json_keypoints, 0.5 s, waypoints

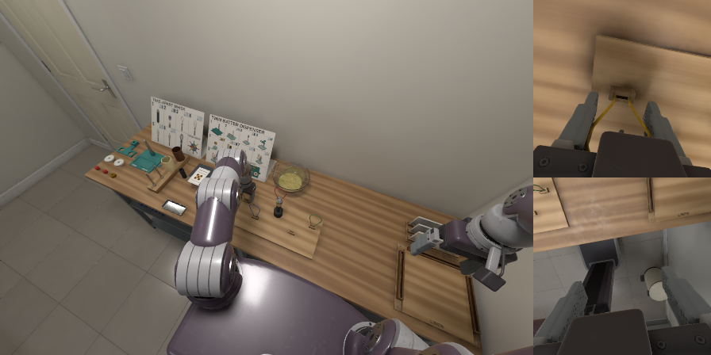R 304 -281 491, 0 0 -100, 0 -100 0, 94. L 497 364 61, -3 1 -100, -1 -100 -1, 58. Base. Head 24 52. Camera 11 31 977, 56 25 -79, 41 -91 0
{"right": {"points": [303.7, -280.5, 611.2, 303.5, -223.5, 491.1, 303.5, -337.5, 491.2]}, "left": {"points": [500.1, 363.2, 181.3, 496.7, 325.0, 61.2, 497.3, 402.7, 61.6]}, "base": [0.0, 0.0, 0.000], "head": [0.417, 0.909]}

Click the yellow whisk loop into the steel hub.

{"right": {"points": [304.0, -280.8, 611.1, 303.9, -223.7, 491.1, 303.9, -337.7, 491.0]}, "left": {"points": [501.0, 341.1, 303.3, 504.2, 308.3, 183.0, 492.2, 374.9, 183.6]}, "base": [0.0, 1.0, -0.001], "head": [0.416, 0.909]}
